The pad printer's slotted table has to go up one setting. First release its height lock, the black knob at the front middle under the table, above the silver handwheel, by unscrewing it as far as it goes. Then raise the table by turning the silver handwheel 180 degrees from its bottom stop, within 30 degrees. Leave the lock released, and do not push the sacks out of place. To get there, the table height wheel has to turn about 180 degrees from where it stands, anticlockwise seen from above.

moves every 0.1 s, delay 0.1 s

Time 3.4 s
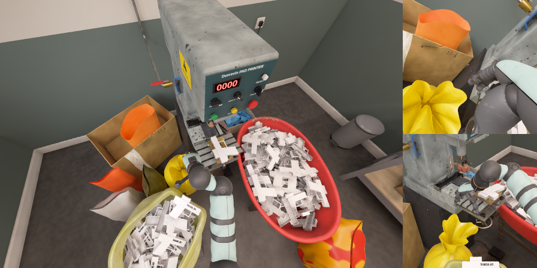C559 R488673304500600500466500594096t515488623i526605624m505606625r484606622l460602603e518647213

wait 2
Rr501490501l500498501
Rr504458494l505476507
Rr505437467l511447495
Rr503450447l512440467
Rr501479458l507463454
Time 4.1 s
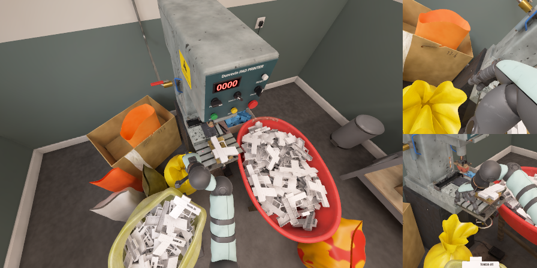C559 R488673304500600500466500594096t515488623i526605624m505606625r488561613l466573609e518647213

Rr500497480l501491467
Rr500499493l499502485
Rr500500495l500501494
R502499500499504503500t500503501i500497501m500496500l500500496
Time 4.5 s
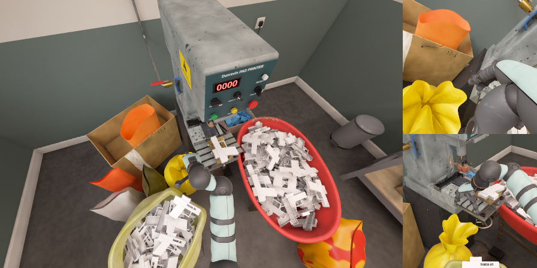C559 R488673304500600500466500594096t515488623i526605624m505606625r489539569l473538562e518647213

R504498499498511508500t500507501i499493501m500493500
R507497499498517512500t500510501i499490501m500490500
R508497497498520514500t500511500i499490500m500490500
R509497497498521516500t500510500i499491500m500489500
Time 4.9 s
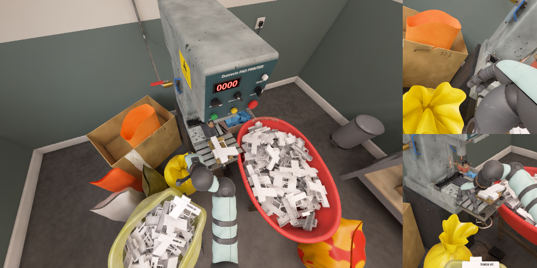C559 R489672304489599499481499598088t515495624i525598626m505599625r489540566l473538559e519648212

R509497497498522516500t500510500i499490500m500489500
R509497497498522516500t500511500i499490500m500489500
R508497496498522517500t500511500i499490500m500489500
R509497497499522517500t500501500i500501500m500499500
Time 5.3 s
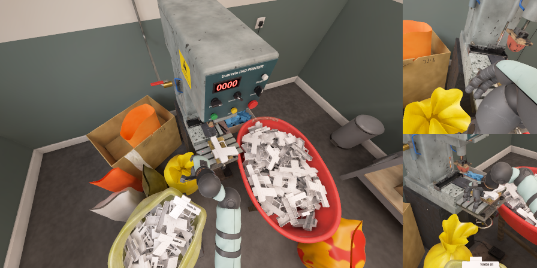C559 R492670303465594504515501599062t515508624i524585626m505585625r489540566l473538559e519650203

R509497496500522517500t500512499i500495499m500495499r500500498l500500499
R509497495500522517500t499500500i500498500m500498500r500501500l500499500
R509497495500521517500t500503500i500495500m500495500
R508497496500521517500t501507500i500496500m500496500r500500501l500500501
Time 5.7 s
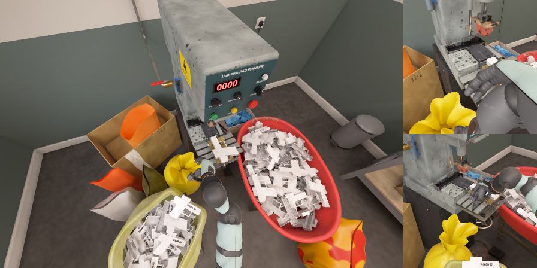C559 R495668301445581519546511588046t515517624i523579625m505579625r489540565l473538559e518651192

R508498496500521518500t502522496i499490498m500491498r500500497l500501498
R508498495501520518500t500499500i500499500m500499500r500499500l500501500
R509497495501520518500t499493501m500502501r500500501
R508497495501520519500m500504501
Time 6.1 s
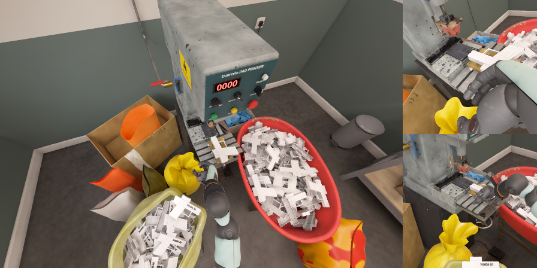C559 R498666300433562542568528568033t516525623i523574625m505573625r489540565l473538559e517651178

R508498496501520520500
R508498495501519520500
R507497495501518520500t500499500
R507497495500517521500
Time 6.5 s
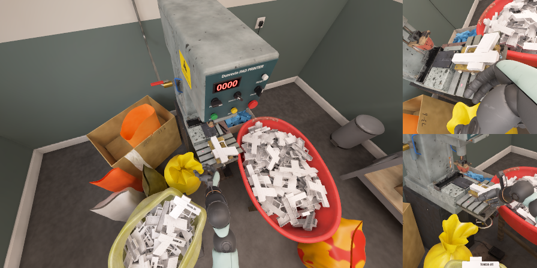C559 R501665299433542561574547549043t515518625i523576626m505576625r489540566l473538559e517651172

R507498496500517522500
R508498496499517522500
R507497495499516522500
R507496496499516522500
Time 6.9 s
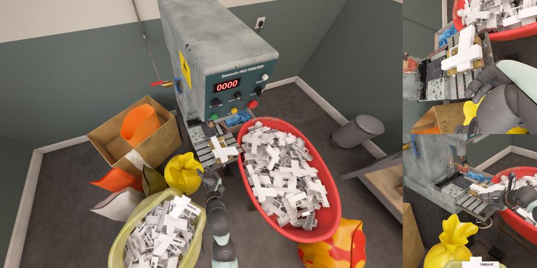C559 R505663297441521578564570530043t515518625i523576626m505576625r489540566l473538559e517650166

R507496496498515523500
R507496496497514522500
R506497496497512519500
R505497497497509515500
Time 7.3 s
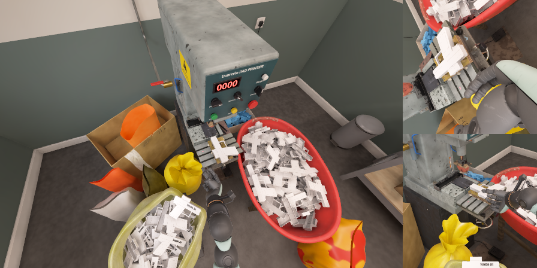C559 R509660296457504590542589516043t515518625i523576626m505576625r489540566l473538559e516649164

R504497498498507512500
R502498500499505507500
hold
hold
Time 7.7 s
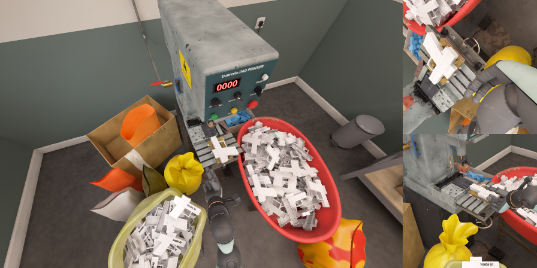C559 R511659295467500594526596509043t515518625i523576626m505576625r489540566l473538559e515649163

hold
B499495500
B496483500
B493468500
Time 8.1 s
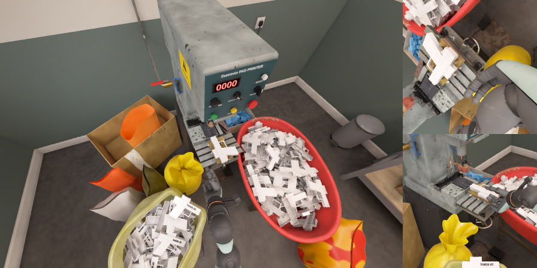C559 R510659295467500594526596509043t515518625i523576626m505576625r489540566l473538559e515649163

B490456500
B489450499
B489451499
R500500500 B491458500
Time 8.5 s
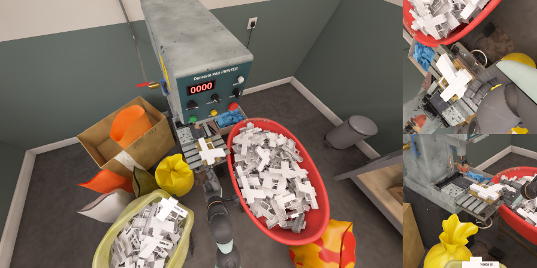C559 R511659295467500594527596509043t515518625i523576626m505576625r489540566l473538559e513649163

B494471500
B497487500
hold
R498500499500500501500
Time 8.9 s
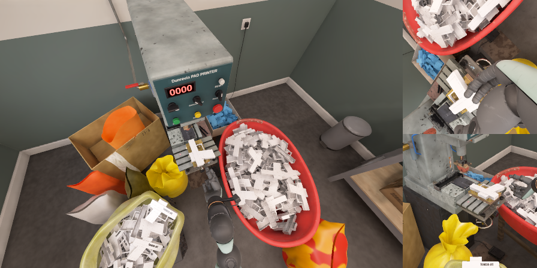C559 R511659295467500594527596509043t515518625i523576626m505576625r489540566l473538559e515649163

R500500500
hold
hold
hold
R500502500
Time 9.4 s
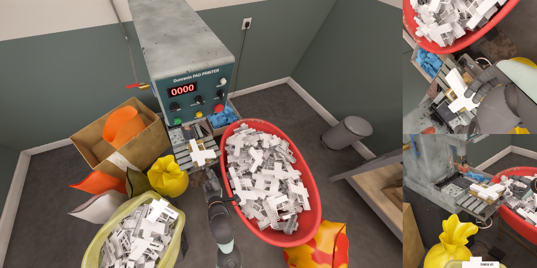C559 R511659295467500594526596509043t515518625i523576626m505576625r489540566l473538559e515649163

R500506500e500506500
R500511500e500512500
R500514500e500516500
R500518500e500518500
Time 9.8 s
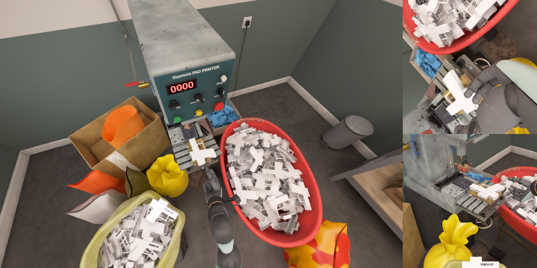C559 R511659295467500594526596509043t515518625i523576626m505576625r489540566l473538559e515649163

R500523500e500520499
R500525500e500520499
R500522500e500520499
R500521500e500520500
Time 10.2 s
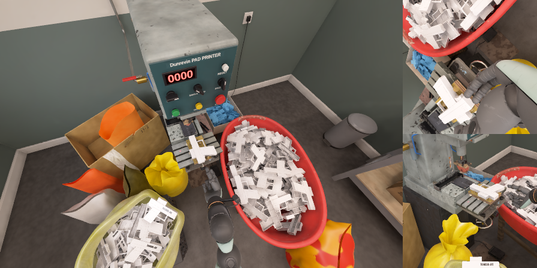C559 R511661295467500594526596509043t515518625i523576626m505576625r489540566l473538559e515648163

R500520500e500520500
R500519500e500520500
R500519500e500520500
R500520500e500520500
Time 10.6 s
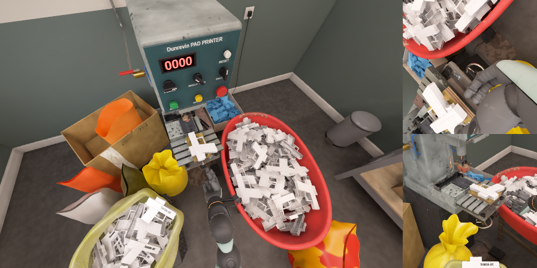C559 R511661295467500594526596509043t515518625i523576626m505576625r489540566l473538559e515648163

R500520500e500520500
R500520500e500520500
R500519500e500520500
R500519500e500520500
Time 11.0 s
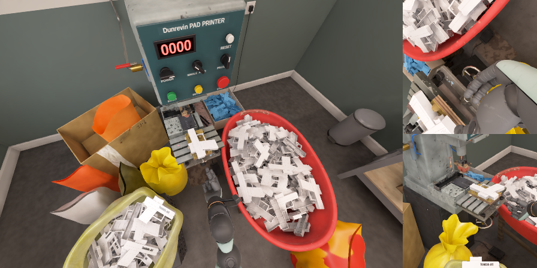C559 R511661295467500594526596509043t515518625i523576626m505576625r489540566l473538559e515648163

R500520500e500520500
R500520500e500520500
R500520500e500520500
R500520500e500520500
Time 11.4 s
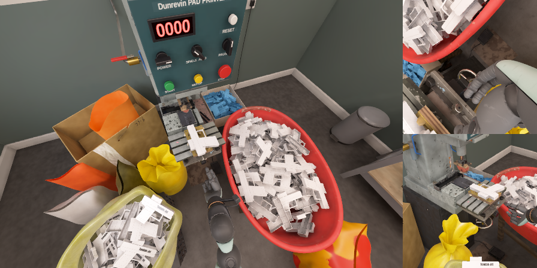C559 R511661295467500594526596509043t515518625i523576626m505576625r489540566l473538559e515648163

R500520500e500520500
R500520500e500520500
R500519500e500520500
R500519500e500520500
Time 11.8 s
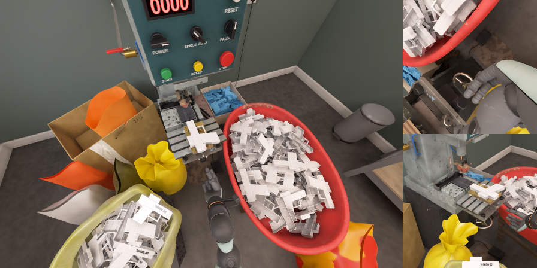C559 R511661295467500594526596509043t515518625i523576626m505576625r489540566l473538559e515648163

R500519500e500520500
R500518500e500520500
R500516500e500520501
R500512500e500518501
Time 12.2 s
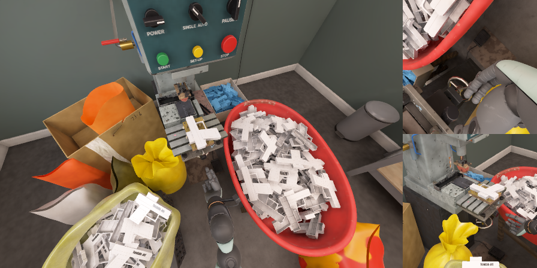C559 R511660295467500594526596509043t515518625i523576626m505576625r489540566l473538559e515648163

R500507500e500511501
R500503500
hold
hold
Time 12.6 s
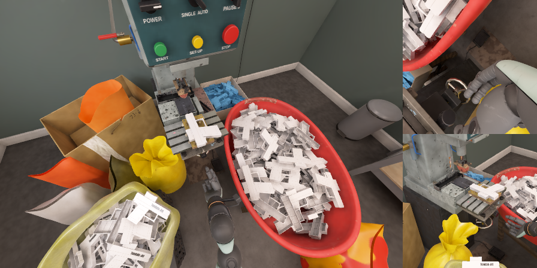C559 R511659295467500594526596509043t515518625i523576626m505576625r489540566l473538559e515649163

hold
hold
R497503514t500502500i500498500m500498500
R494504527t500505500r500500499
R492502532t500502500m500499500r500499500
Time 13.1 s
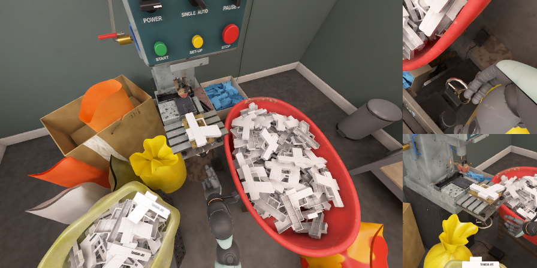C560 R510660299467500594526596509041t515519625i523575626m505575625r489540566l473538559e516649166

R492503528
R493503519
R495501514
R497500509r500501500
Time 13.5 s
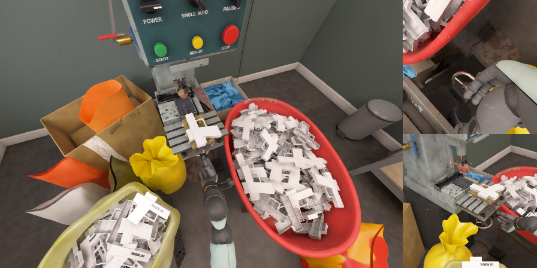C559 R507661310467500594526596509039t515520625i523574625m505574625r489539566l473538559e518651177

R498500505
R499501502
hold
hold
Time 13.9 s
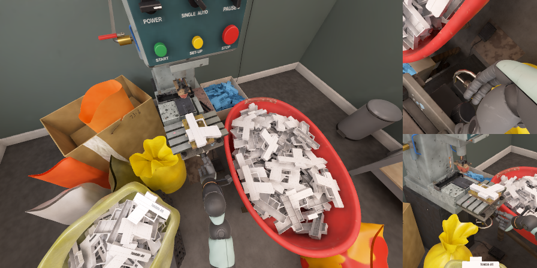C559 R506661312467500594526596509039t515520625i523574625m505574625r489540566l473538559e518651180

Rt500502500i500498500m500499500
Rt500505500i499495500m500495500
Rt500505500i499495500
Rt500505500i499494500m500495500
Rt500505500i499494500m500495500
Rt501500500i499494500m500495500
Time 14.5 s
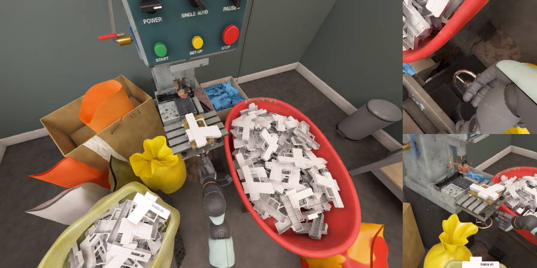C559 R506661312467500594526596509029t515525625i522568626m505569625r489540566l473538559e518651180

Rt500499500m500495500
R500500500i500499499m500495500
Rt501510498i500495499m500497499r500500499
Rt502526492i499487496m500491496r500500497l500500498
Rt503532489i499484495m500488494
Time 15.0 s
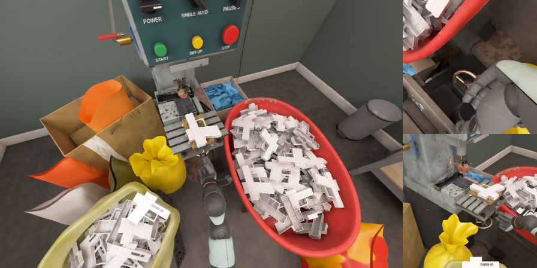C559 R506661312467500594526596509025t515525625i522565626m505564626r489540566l473538559e518651180

Rt503530489i499484494m500487494r500500497l500500497
R500500500500500499500i499483494r500500497
R500500500503500492500r500500497l500500498
R499500500506500485500t504530489m500486494r500500497l500500498
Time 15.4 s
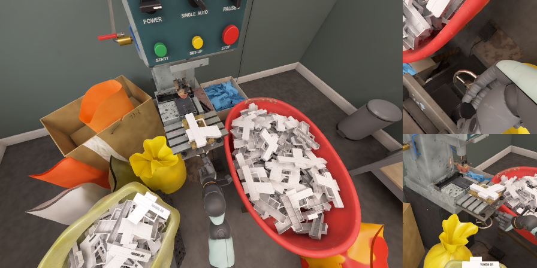C559 R506661312467500594528595510022t514527624i522564625m505564625r489540562l473538556e518651180

R499500500508500480500t504534486i498481493m500485493r500501497l500500498
R500500500509500476500t502537484i498478492m500483492l500501498
R501500500510500472500t501539482i498476491m500483491r500501497l500501498
R500500500512500468500t500539482l500501498
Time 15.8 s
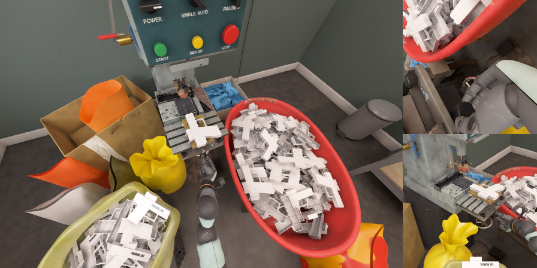C559 R506661312466500594552583519021t518528624i522564626m505563625r488541558l473538554e519651179

R500500500513501466500i498477491r500501498l500501498
R500500500513501465500r500501499
R499501500513500465500
R499501500513500465500
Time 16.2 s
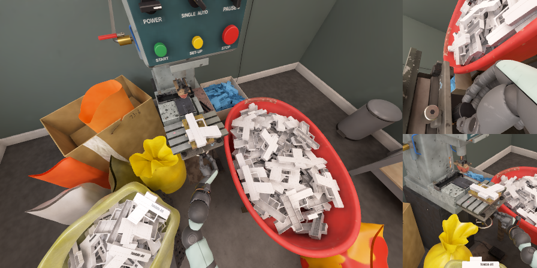C559 R506660312467500594586542530021t515528624i522564626m505564625r488542556l472540552e520651180

R500501500513500465500
R500502500513500466500
R500502500513500466500
R500502500513500467500
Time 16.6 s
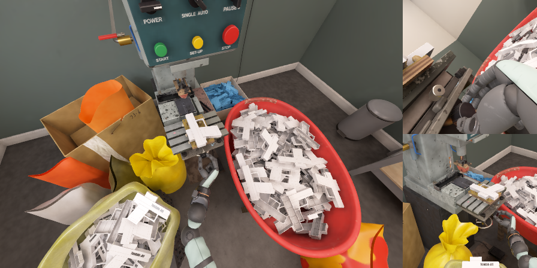C559 R506660312467500594594487533021t515528624i522564626m505564625r488543556l472540551e519651182

R500502500512499469500
R500502500511499471500
R500502500510500473500
R500502500509500475500
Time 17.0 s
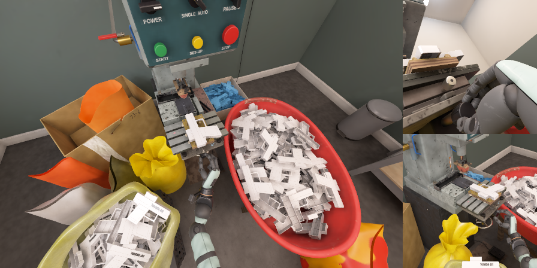C559 R506660312467500594575439526021t515528624i522564626m505564625r488543556l472540551e517651185

R500502500508499477500
R500503500508499478500
R500503500508500480500
R501502500506500482500
